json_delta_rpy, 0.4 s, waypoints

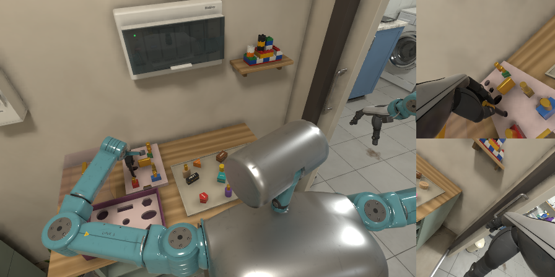R 398 -463 256, 0 0 -100, 100 0 0, 96, tips 15 -12 123, 21 106 124, 4 106 125. L 573 430 101, 0 1 -100, -99 -15 0, 4, tips 15 -37 124, 24 -55 125, 6 -57 125. Base. Camera -146 208 826, 74 -12 -66, -19 -98 -3

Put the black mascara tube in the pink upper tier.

{"right": {"position": {"x": -0.1, "y": 0.2, "z": -0.1}}, "left": {"position": {"x": -1.1, "y": -2.9, "z": -8.2}, "rotation": {"roll": -1.1, "pitch": -1.8, "yaw": 0.0}, "grip": 0.00, "thumb": {"thumb_x": 1.0, "thumb_y": -9.2, "thumb_z": -2.9}, "index": {"index_x": -1.4, "index_y": 4.5, "index_z": -1.5}, "middle": {"middle_x": -0.1, "middle_y": 4.5, "middle_z": -2.1}}, "base": {"forward": -0.1, "left": 0.1, "turn_left": 0.0}}
